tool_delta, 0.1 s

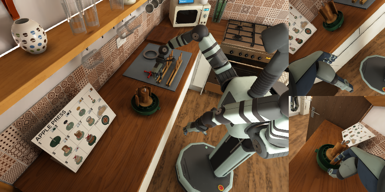R 93 772 836, 19 95 -26, -75 -3 -66, 16, tips 12 20 104, 12 59 106, 6 37 61, -9 34 55. L 270 781 428, 40 92 -2, 84 -37 -40, 81, tips 13 10 103, 18 -89 104, 3 -89 105, -11 -90 102. Base. Camera 941, -1 75 66, 100 1 0

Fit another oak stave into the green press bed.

R501449501494499519499t500500500i500500500m500500502r500500500 L500499500 B500500500
